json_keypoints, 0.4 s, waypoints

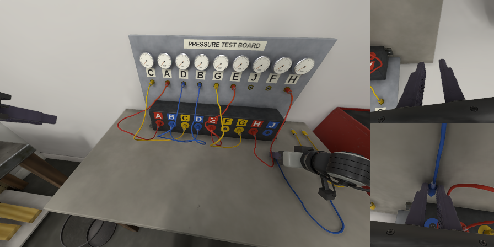R 438 -425 17, 64 -10 -76, 16 99 0, 17. L 442 370 264, 64 -1 -77, 0 100 0, 26. Base. Head -4 42. Camera 153 -6 485, 74 -5 -67, -7 -100 0
{"right": {"points": [361.2, -412.9, 108.0, 435.3, -443.6, 16.9, 441.2, -407.2, 16.9]}, "left": {"points": [365.2, 370.1, 355.7, 442.2, 392.6, 263.6, 442.0, 346.4, 263.7]}, "base": [0.0, 0.0, 0.000], "head": [-0.069, 0.733]}

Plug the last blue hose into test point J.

{"right": {"points": [363.8, -414.2, 111.7, 438.5, -436.6, 19.9, 441.8, -416.5, 20.0]}, "left": {"points": [365.3, 368.9, 355.8, 442.0, 392.4, 263.7, 442.5, 346.2, 263.9]}, "head": [-0.071, 0.733]}
